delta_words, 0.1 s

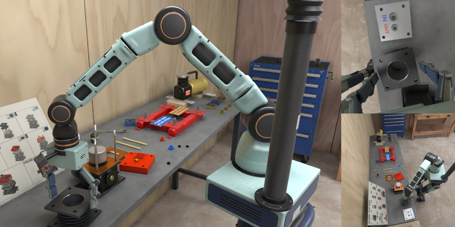R -276 536 725, 0 100 0, -95 0 32, 127. Base. Camera 605, 1 34 94, 100 -2 0

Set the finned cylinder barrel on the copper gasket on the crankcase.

R up 1 tipaway 0 close 27 B500500500
